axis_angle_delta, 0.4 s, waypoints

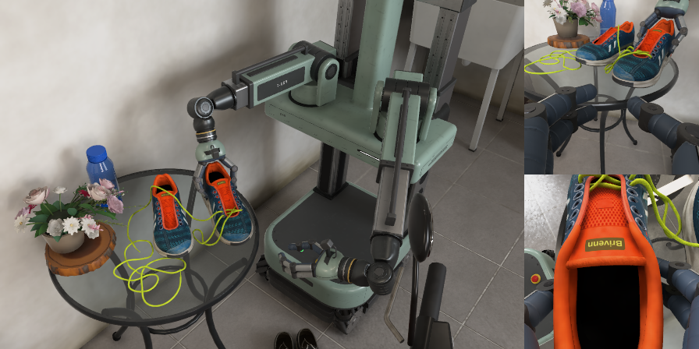R 543 -135 757, 21 45 -87, 90 -43 0, 74, tips 0 -48 146, 12 43 147, -12 42 146. L 617 191 774, 18 -96 -21, -98 -18 0, 29, tips 0 24 145, 12 -22 146, -12 -22 146. Camera 1319 698 1758, -58 -50 -64, -65 76 1

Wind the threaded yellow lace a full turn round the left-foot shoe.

right position: 0.1 1.0 9.0; rotation: 0.89 -0.22 0.40 1.3; gripper: 5.9; thumb: 0.0 2.6 -0.4; index: 0.0 -2.3 -0.3; middle: 0.0 -2.2 -0.3
left position: 0.0 0.0 0.0; gripper: 3.0; thumb: 0.0 0.0 0.0; index: 0.0 0.0 0.0; middle: 0.0 0.0 0.0
